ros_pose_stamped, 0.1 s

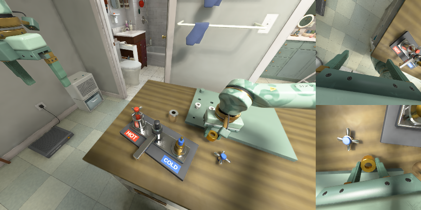R 433 -200 48, -1 0 -100, 19 98 0, 40. L 436 368 273, 0 0 -100, 0 -100 0, 110. Base. Camera 181 7 441, 73 6 -69, 8 -100 0
right_pose: {position: {x: 0.4331, y: -0.1996, z: 0.0480}, orientation: {x: -0.097, y: -0.995, z: 0.002, w: 0.005}}
right_gripper: {position: 0.0399}
left_pose: {position: {x: 0.4360, y: 0.3682, z: 0.2729}, orientation: {x: 1.000, y: 0.000, z: 0.000, w: 0.000}}
left_gripper: {position: 0.1100}
base: {forward: 0.0000, left: 0.0000, turn_left: 0.000}

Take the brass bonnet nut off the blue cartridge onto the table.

right_pose: {position: {x: 0.4338, y: -0.2015, z: 0.0285}, orientation: {x: -0.123, y: -0.992, z: 0.002, w: 0.005}}
right_gripper: {position: 0.0301}
left_pose: {position: {x: 0.4359, y: 0.3687, z: 0.2727}, orientation: {x: 1.000, y: 0.000, z: 0.000, w: 0.000}}
base: {forward: -0.0001, left: 0.0000, turn_left: 0.000}
